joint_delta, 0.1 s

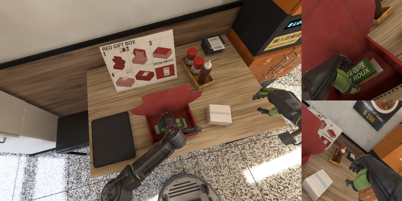R joints 91 83 -87 126 47 -54 57, 494 -336 259, 35 0 -94, 94 -1 35, 32, tips 15 23 125, 21 70 125, 4 70 125, -12 70 122, -28 72 109. L joints 59 14 -73 86 26 -80 66, 554 2 56, 0 0 -100, -100 1 0, 65, tips 15 -7 125, 21 -87 126, 4 -87 125, -12 -87 122, -28 -89 109. Torso joints 390. Base. Camera 373 73 796, 43 0 -90, -23 -97 -11

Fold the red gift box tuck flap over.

R500500500500500500500499t500500500i500500500m500500500r500500500l500500500 L505499504505504492498499t500500500i500499500m500499500r500500500l500501500 B500500500
